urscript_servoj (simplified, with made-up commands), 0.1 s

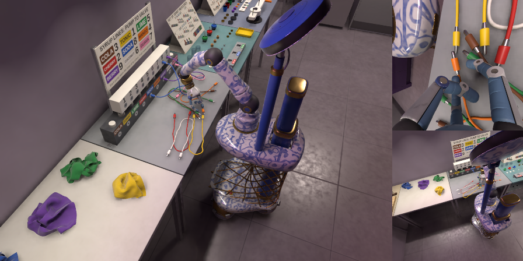R joints -4 35 -18 106 11 74 -5, 373 -45 882, -53 14 -84, 81 -22 -55, 35, tips 0 28 102, 28 11 148, -17 5 147. Torso joints 497. Base. Camera -143 1226 2169, 27 -62 -74, -92 -39 -1
servoj([-0.0641, 0.6085, -0.3128, 1.8568, 0.1948, 1.2923, -0.0908])
rq_move(193)
set_thumb([0.000, 0.028, 0.102])
set_index([0.028, 0.011, 0.148])
set_middle([-0.017, 0.005, 0.147])
set_torso([0.497])
set_base([0.000, 0.000, 0.0000])

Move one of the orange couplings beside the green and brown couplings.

servoj([-0.0875, 0.5676, -0.3073, 1.8331, 0.1577, 1.3509, -0.0966])
rq_move(197)
set_index([0.022, 0.009, 0.146])
set_middle([-0.016, 0.006, 0.147])
